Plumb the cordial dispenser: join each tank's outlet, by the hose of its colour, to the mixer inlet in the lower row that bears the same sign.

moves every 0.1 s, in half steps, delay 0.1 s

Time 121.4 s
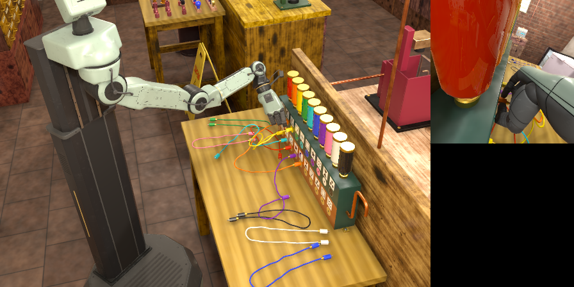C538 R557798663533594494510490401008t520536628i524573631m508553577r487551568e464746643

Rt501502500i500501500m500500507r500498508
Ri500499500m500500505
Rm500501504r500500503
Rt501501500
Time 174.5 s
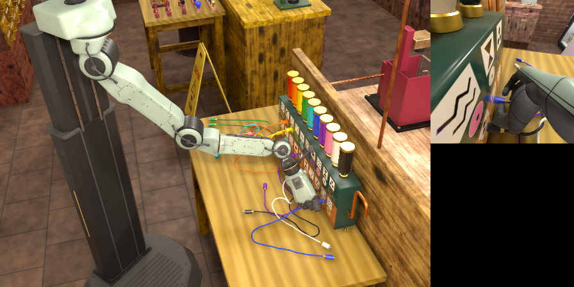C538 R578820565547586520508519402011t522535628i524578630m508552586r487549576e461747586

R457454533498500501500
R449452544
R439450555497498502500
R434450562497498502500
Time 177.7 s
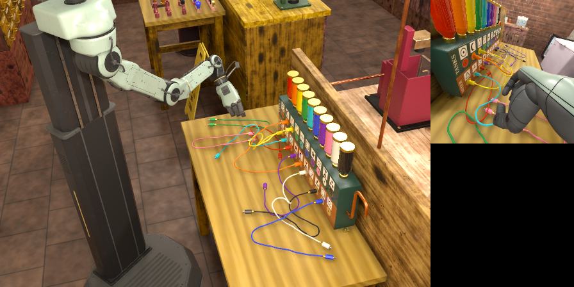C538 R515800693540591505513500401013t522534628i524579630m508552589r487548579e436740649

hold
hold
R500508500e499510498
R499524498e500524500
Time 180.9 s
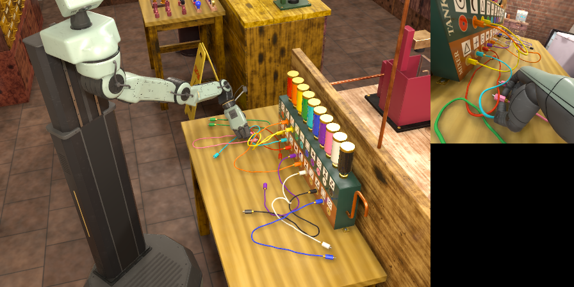C538 R522832692541591504510500400006t522538628i524573630m508552589r487548579e446745657

Rt500503500i500495500
R499502498t500499500i500501500
Rt501507497i501493496m500500499r500500499
Rt502515493i503485492m500500496r500500496
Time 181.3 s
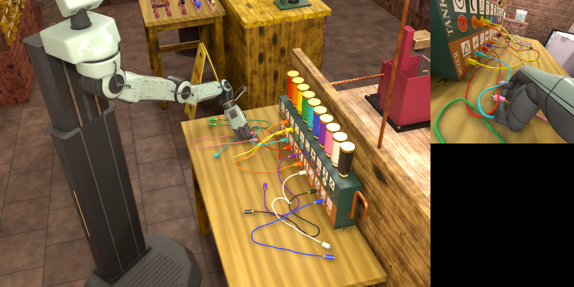C538 R522832691541591504509500400004t522539628i524571631m508552589r487548579e446743658

Rt503522489i504480488
Rt502517492i503484491m500500496r500500496
Rt502514495i502487494m500500496r500500497
Rt501509497i500491496m500500496r500500497
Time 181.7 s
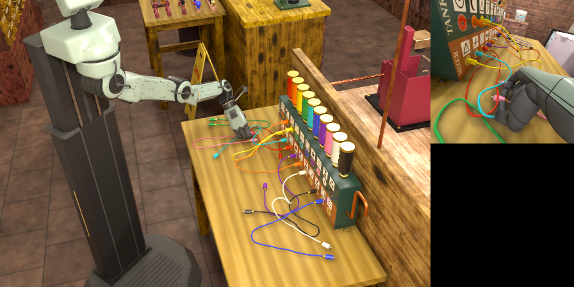C538 R522832691541591504509500400001t522541627i527569630m508552585r487548575e446743658

Rt501510496i500490495m500500496r500501497
Rt502513494i503487493m500500496r500501497
Rt502515493i503486492m500500496r500501497
R493500499t502517492i503483491r500501497
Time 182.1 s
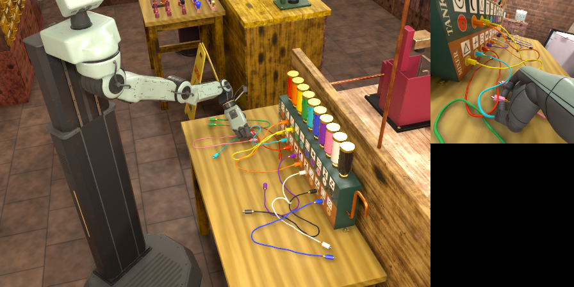C538 R522832691541591503509500400001t522541628i526569630m508552579r487549571e447743658

R480498497t503519491i502482489m500501498
R467496494t503521489i503480487m500501498r500501498
R458494491m500502498r500502499
R454492491m500501499
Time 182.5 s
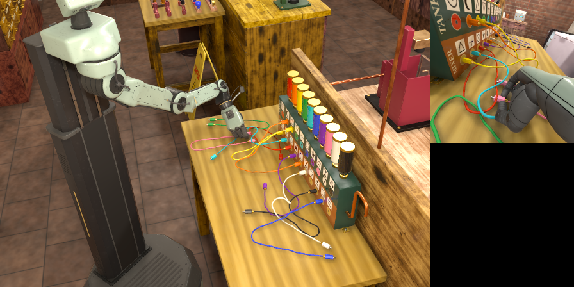C538 R517832690541591503509500400001t521541628i525569630m508553576r487550568e441753653

R453488490i504480488
R457484492
R473488497
hold
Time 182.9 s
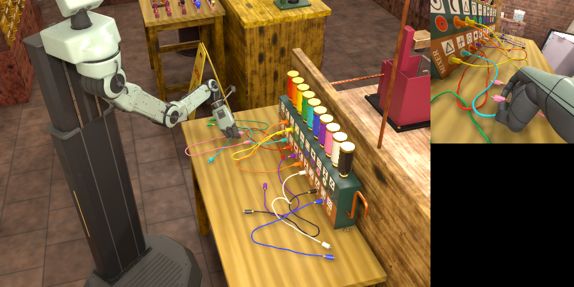C538 R507829689541591504509500400001t521541628i524568630m508554575r487552568e432764646

hold
hold
hold
R499496498
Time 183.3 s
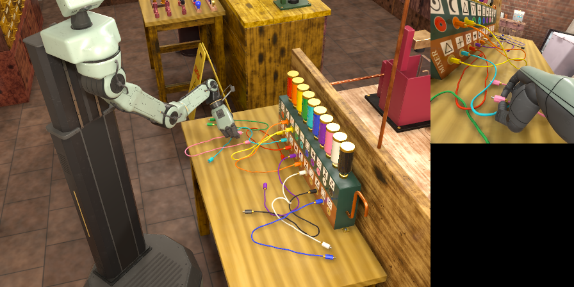C538 R507829689541591503509500400001t521541628i524568630m508554575r487552568e432765645

R499488498e500488500
R500476500e500472500
R501462502e500462500
R500452500t504519490i504482489r500500499e499462498
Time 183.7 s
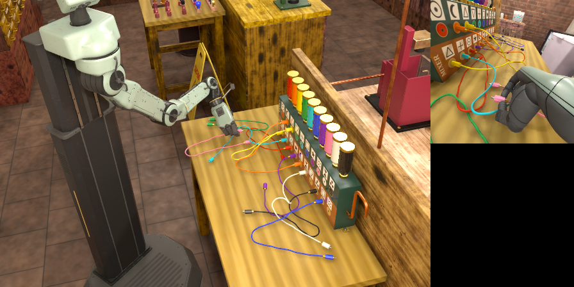C538 R507825689541591503509500400001t521541628i524568630m508554575r487552568e432762645

R499450498t503515493i503485492m500500499e499462498
R499458498t502511496i502489495r499501498e500460500
R500462500t502510496i502490495r500500499e500458500
R500460500e500458500
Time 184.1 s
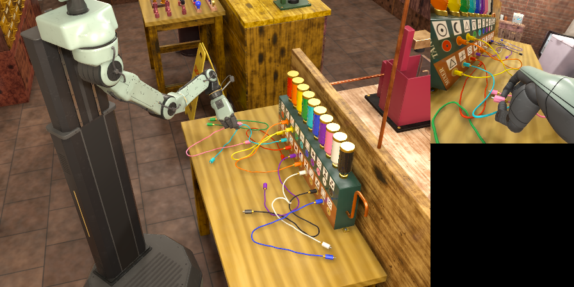C538 R507814688541591503509500400002t521541628i524569631m508554575r486553566e431754645

R500458500m500500501r500499501e500458500
R500460500e500458500
R500460500e500460500
R500460500e500462500
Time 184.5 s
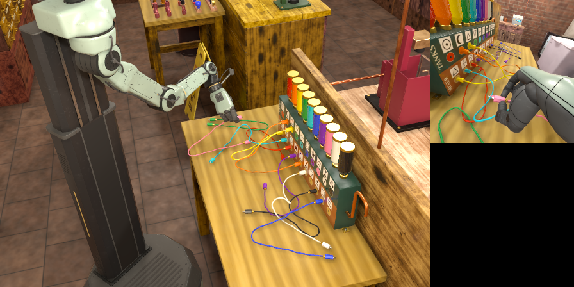C538 R507805689541591503509500400002t521541628i525569631m508554575r486552567e431744645

R500460500e500462500
R500464500e500460500
R499462498e500460500
R499458498e499460498
